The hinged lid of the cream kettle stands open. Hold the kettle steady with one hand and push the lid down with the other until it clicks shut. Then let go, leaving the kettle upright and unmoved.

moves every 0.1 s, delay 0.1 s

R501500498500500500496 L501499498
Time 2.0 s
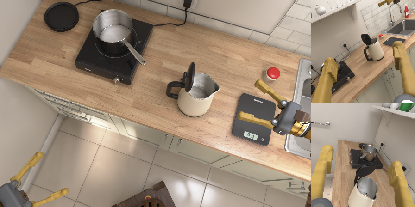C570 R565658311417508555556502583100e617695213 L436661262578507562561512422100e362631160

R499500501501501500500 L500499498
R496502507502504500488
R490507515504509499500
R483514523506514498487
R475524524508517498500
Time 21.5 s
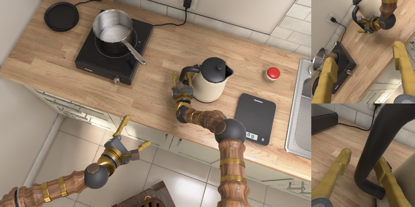C570 R532754377500521598600500500046e560679285 L487705299551546572557545431100e394666224

hold
R501498492
R501495484
R501493471
R501490457
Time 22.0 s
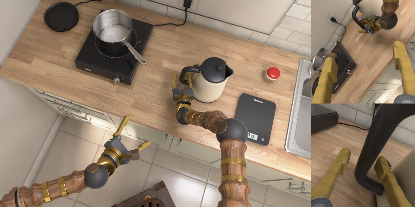C570 R532753373500521598600500500046e563678285 L487705300551546572557545431100e394666224

R502487445500500499503 L501500497
R502483438
R503480435501500500518
R504477435
R504476443501500500540
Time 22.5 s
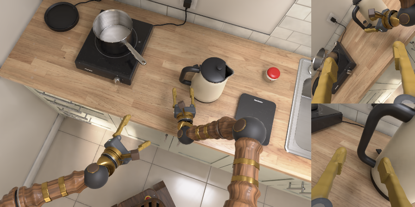C570 R533746349500521598600500500067e574671283 L487705299551546572557545431100e393666224

R504480454
R503486469
hold
hold
hold
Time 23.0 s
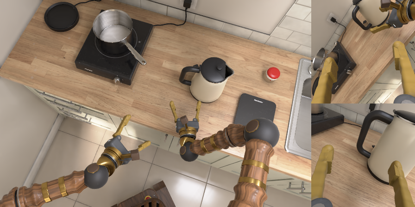C570 R533741337500521598600500500099e579668282 L486705299551546572557545431100e393666224

hold
hold
hold
hold
hold
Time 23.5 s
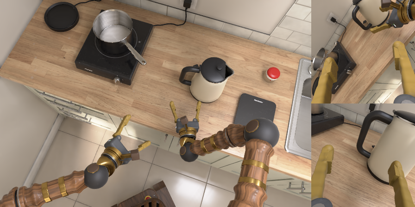C570 R533741337500520598600500500099e579668282 L486705299551546572557545431100e393666224

hold
hold
hold
hold
hold
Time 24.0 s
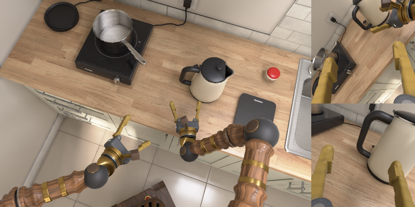C570 R533741337500520598600500500099e579668282 L486705299551546572557545431100e393666224

done
